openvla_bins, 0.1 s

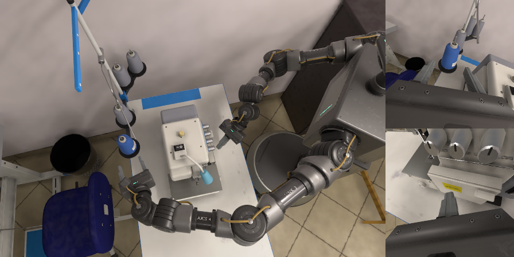R 122 80 1138, -55 71 45, -67 -69 28, 0. L -229 134 923, -40 -60 69, 89 -42 16, 70. Camera 1205, -1 -36 -93

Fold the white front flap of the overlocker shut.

129 127 127 128 128 128 0 128 128 128 128 128 128 162
